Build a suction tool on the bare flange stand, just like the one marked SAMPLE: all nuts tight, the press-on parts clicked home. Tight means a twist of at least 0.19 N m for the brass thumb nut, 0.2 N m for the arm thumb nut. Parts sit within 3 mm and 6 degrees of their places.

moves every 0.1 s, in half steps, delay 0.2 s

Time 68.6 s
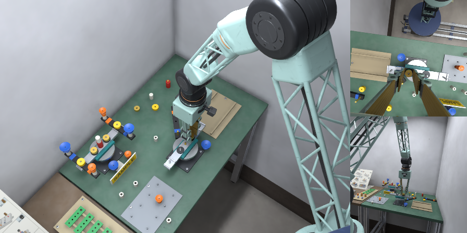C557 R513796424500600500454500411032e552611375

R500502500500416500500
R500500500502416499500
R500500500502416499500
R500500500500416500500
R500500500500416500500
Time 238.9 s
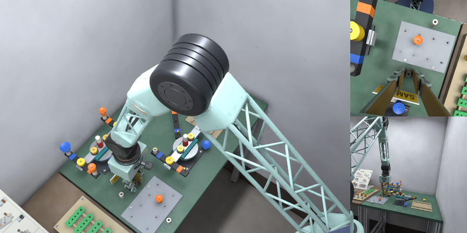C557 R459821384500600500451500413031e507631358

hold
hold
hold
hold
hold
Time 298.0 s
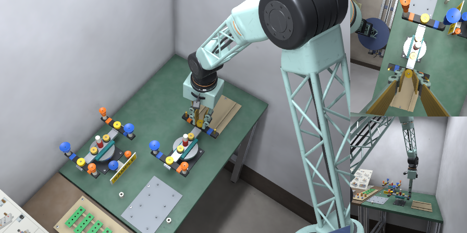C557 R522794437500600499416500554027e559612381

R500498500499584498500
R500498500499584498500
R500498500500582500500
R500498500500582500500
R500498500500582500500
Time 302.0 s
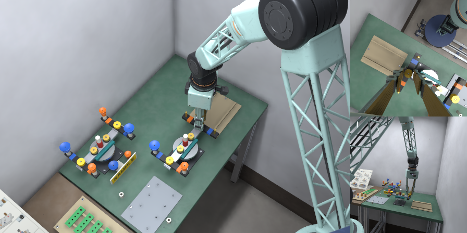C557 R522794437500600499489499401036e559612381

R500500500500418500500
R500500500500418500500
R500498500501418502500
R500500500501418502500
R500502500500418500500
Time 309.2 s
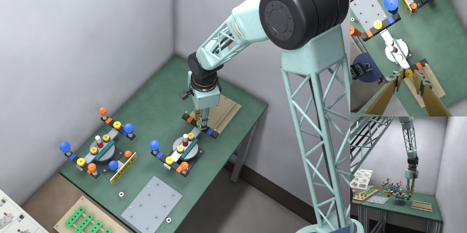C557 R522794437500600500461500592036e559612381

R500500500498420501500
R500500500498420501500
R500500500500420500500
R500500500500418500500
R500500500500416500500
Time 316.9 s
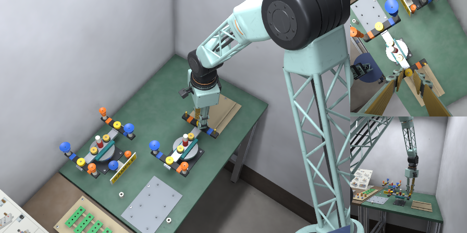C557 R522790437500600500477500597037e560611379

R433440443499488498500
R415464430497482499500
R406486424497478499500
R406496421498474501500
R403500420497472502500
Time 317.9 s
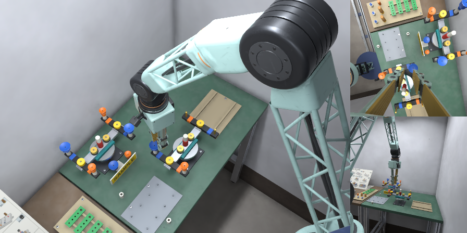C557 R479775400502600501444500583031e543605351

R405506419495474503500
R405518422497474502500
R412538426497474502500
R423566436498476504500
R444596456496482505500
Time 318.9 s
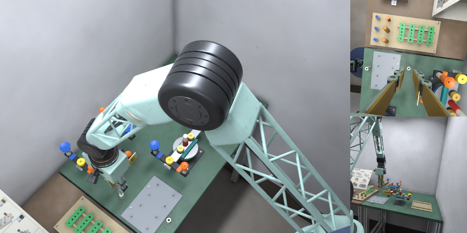C557 R446803373502600500420501560031e511622345

R503532501
R502514499
hold
hold
hold
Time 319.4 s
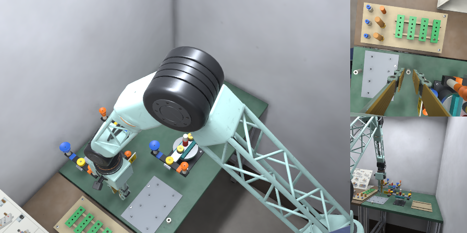C557 R446814373500600500420500560031e504630349

hold
hold
hold
R500502500
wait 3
R500514500
R501528502
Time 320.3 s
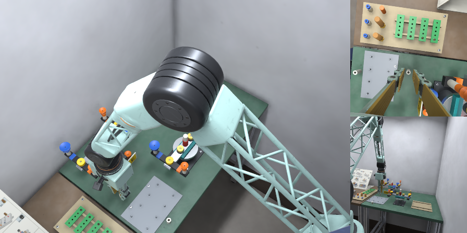C557 R446814373500600500420500560031e504630349

R501532502
R500522500
R500512500
R500506500
hold
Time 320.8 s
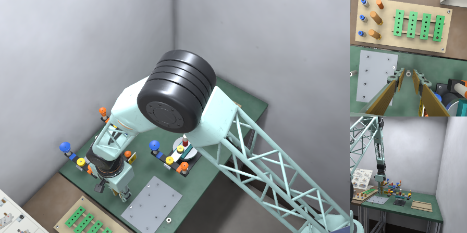C557 R446820373500600500420500560031e501633350

R500498500500500500477
R500500500
hold
hold
hold
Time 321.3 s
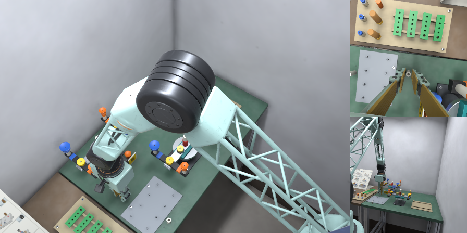C557 R446820373500600500420500560015e501634350

hold
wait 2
R500480500
R500454500
R502420499
R500398500500498500500
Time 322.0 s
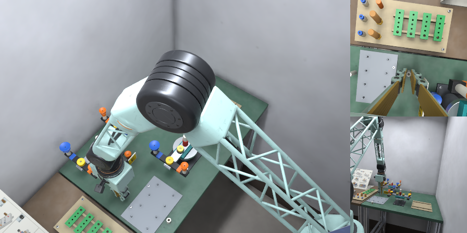C557 R446818373500600500420500560015e503631349

R503380501499496498500
R508374504501490497500
R526378517499480496500
R549392530498470497500
R577422547498462497500
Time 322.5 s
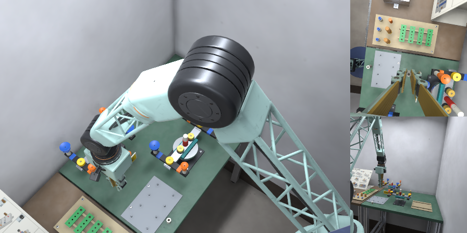C557 R448789374499600501417498556015e522614342

R599452559499458498500
R609478566501456497500
R613492569499456496500
R615500568501456494500
R616502569502456496500
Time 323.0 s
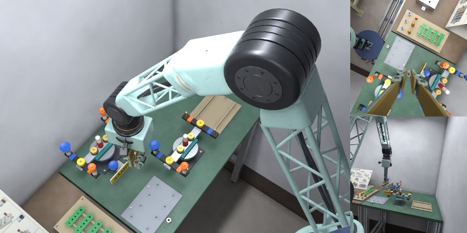C557 R467774386498600500404498526015e540604344

R615502568504456495500
R615502568504454495500
R615500568503454493500
R616502569504456495500
R615504568504458495500
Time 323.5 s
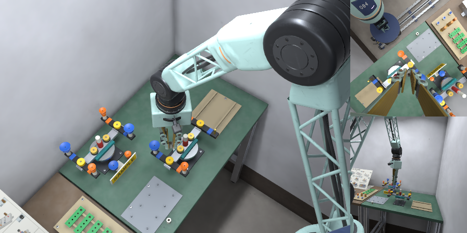C557 R500774405498600499402497481015e559599354

R615508568504462495500
R607522563503472493500
R595538557503482493500
R565550540
R538550520
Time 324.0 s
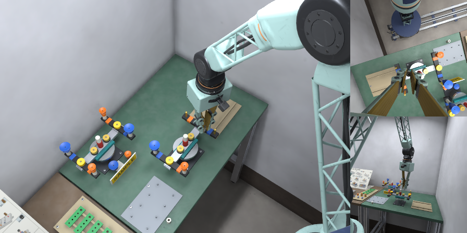C557 R529777422498600498413497451015e571600364

R514536507
R506516501
R500504500
hold
hold
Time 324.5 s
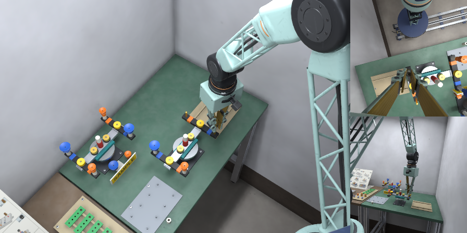C557 R536785427500600500414500449015e570603370

hold
R500502500
R500504500
R500506500
R500508500
R500510500
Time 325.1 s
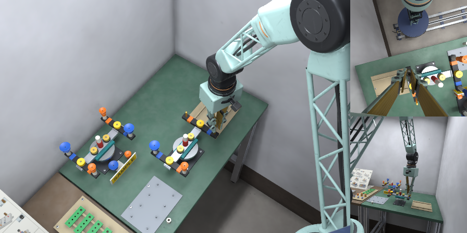C557 R536786427500600500414500449015e569603371

R500510500
R500510500
R500510500
R500512500
R500512500
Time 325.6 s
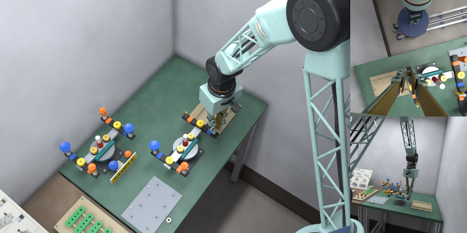C557 R536788427500600500414500449015e568604373

R500510500
R502510499
R502510499
R500512500
R500512500
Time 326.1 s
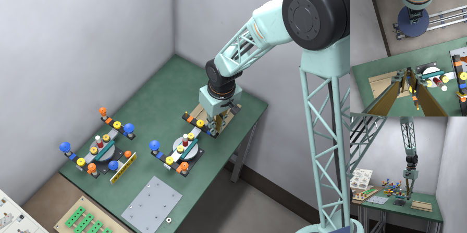C557 R536791427500600500414500449015e567605374

R500510500
R500508500
R500506500
hold
hold
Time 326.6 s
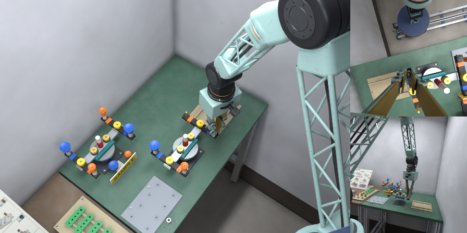C557 R536794427500600500414500449015e566607376

R500500500
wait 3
R500500500500500500510
R500500500500500500509
hold
hold
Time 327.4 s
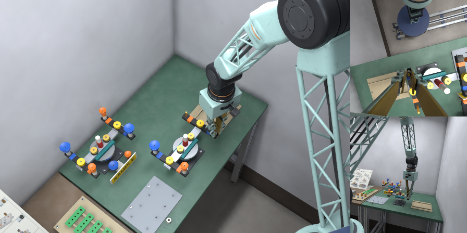C557 R536794427500600500414500449022e566607376

R500492500
R500474500
R497448495500498500507
R488422479
R474420455500494500500
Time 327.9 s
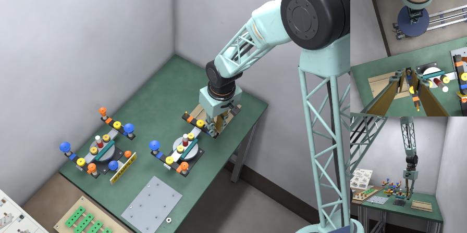C557 R536790427500600500414500449024e567606375

R454444420500484500500
R438476397497474499500
R433494386497464499500
R434500383497456499500
R434502380496454501500
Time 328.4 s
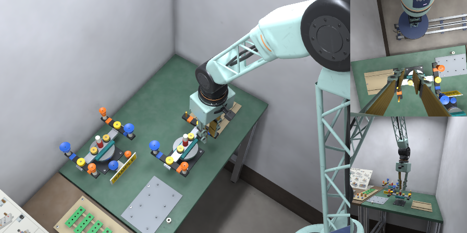C557 R525776409500600502422501437031e569597355

R433502381494454502500
R434500383492456503500
R434500383492456503500
R436502386492456503500
R437506388492456503500
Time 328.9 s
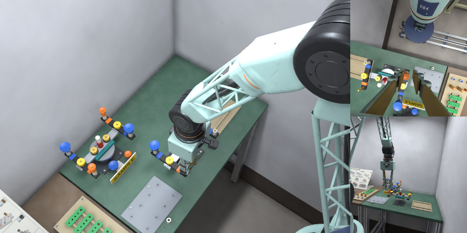C557 R506776375502600503457503410031e560594336

R438520390493460504500
R443544401492468503500
R462582432492480503500
R479616466
R495630489493498504500
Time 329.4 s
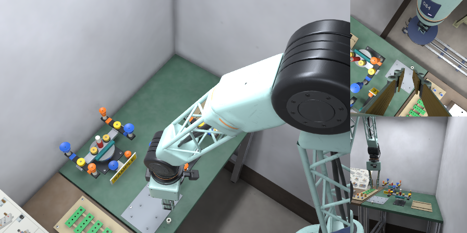C557 R493782351501600503486503401031e551596327

R501620497
R501596502498500504500
R502568499
R502536499
R502516499
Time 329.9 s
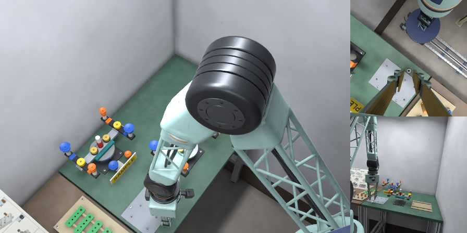C557 R491811349501600500488500401031e523612336

hold
hold
hold
R500514500
R500526500
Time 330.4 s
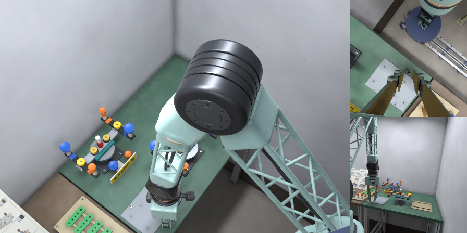C557 R491814348500600500488500401031e518615338

R500532500
R500524500
R500512500
R500504500
hold
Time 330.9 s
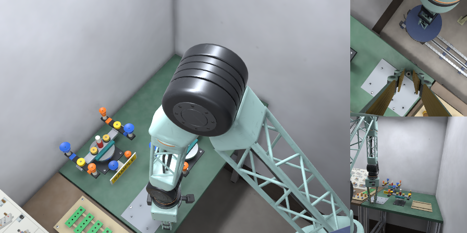C557 R491820349500600500488500401031e513620340

R500502500500500500477
hold
hold
hold
hold
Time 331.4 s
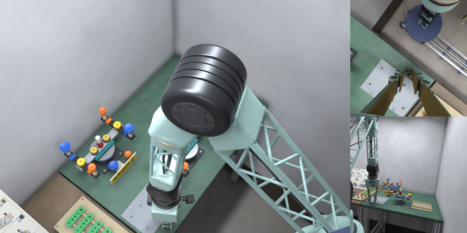C557 R491821348500600500488500401016e512620340

hold
hold
hold
R500480500
R500454500
R502422499
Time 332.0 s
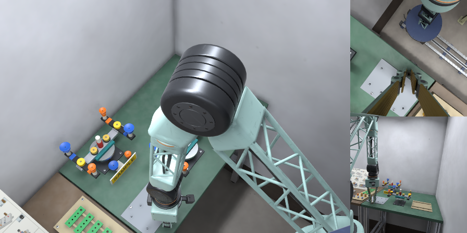C557 R491820348500600500488500401015e512620340

R500402500
R501386502499502498500
R500378507499506498500
R503380527499514498500
R509390549499520498500
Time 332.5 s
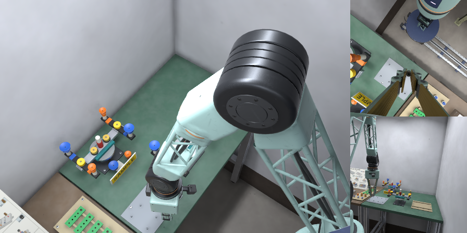C557 R491793349499600500486500401015e539601331

R512418583499524498500
R517448609499528496500
R520476624501530497500
R522492627503532498500
R523500629506532498500
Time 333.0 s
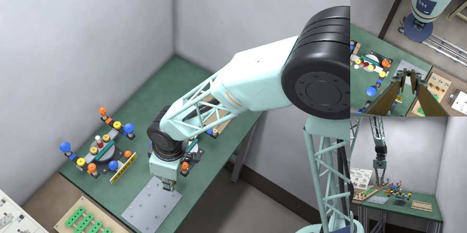C557 R495774368499600498467498406015e556595332

R523502629507530496500
R525502630507530496500
R525502630506530498500
R525502630506530498500
R523502629506530498500
